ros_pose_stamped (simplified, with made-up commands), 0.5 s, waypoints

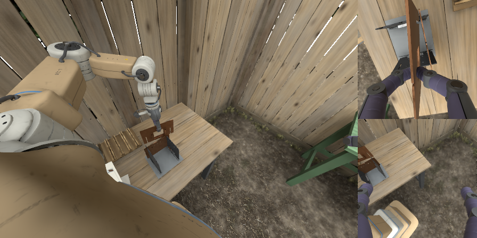R 363 -168 614, 49 47 -73, 62 -78 -8, 126, tips 0 -74 146, 0 74 147. L 337 374 288, -1 -3 -100, 45 89 -3, 0, tips 0 4 145, 0 -9 145. Base. Head 36 46. Camera 80 49 771, 56 41 -72, 59 -81 0
right_pose: {position: {x: 0.3627, y: -0.1685, z: 0.6145}, orientation: {x: -0.883, y: -0.295, z: -0.331, w: 0.154}}
right_gripper: {position: 0.1261}
right_thumb: {thumb_x: 0.0000, thumb_y: -0.0744, thumb_z: 0.1461}
right_index: {index_x: 0.0000, index_y: 0.0736, index_z: 0.1467}
left_pose: {position: {x: 0.3373, y: 0.3744, z: 0.2884}, orientation: {x: -0.232, y: -0.973, z: 0.014, w: 0.002}}
left_gripper: {position: 0.0000}
left_thumb: {thumb_x: 0.0000, thumb_y: 0.0042, thumb_z: 0.1446}
left_index: {index_x: 0.0000, index_y: -0.0087, index_z: 0.1454}
base: {forward: 0.0000, left: 0.0000, turn_left: 0.000}
head: {pan: 0.627, tilt: 0.802}

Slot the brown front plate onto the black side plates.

right_pose: {position: {x: 0.3629, y: -0.1698, z: 0.6143}, orientation: {x: -0.882, y: -0.295, z: -0.332, w: 0.155}}
left_pose: {position: {x: 0.3066, y: 0.2972, z: 0.2610}, orientation: {x: -0.136, y: -0.990, z: 0.023, w: 0.003}}
left_thumb: {thumb_x: 0.0000, thumb_y: -0.0186, thumb_z: 0.1309}
left_index: {index_x: 0.0000, index_y: 0.0247, index_z: 0.1231}
